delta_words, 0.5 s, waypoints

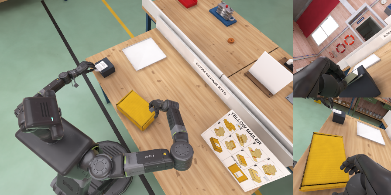R 57 1113 475, -19 96 -21, -34 14 93, 60, tips 15 9 124, 21 84 126, 4 84 125, -13 85 122, -27 87 109. L -390 1165 859, 59 66 47, -51 75 -41, 0, tips 15 -43 123, 21 -55 125, 4 -53 124, -12 -51 121, -27 -53 109. Base. Camera 2060, 1 89 46, 100 -1 0

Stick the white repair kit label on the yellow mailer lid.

R open 1t500500500i500500500m500500500r500499500 L left 12 up 80 near 9 tipaway 7 tipright 9t501492497i500506497m501503499r499500500l500501500 B500500500
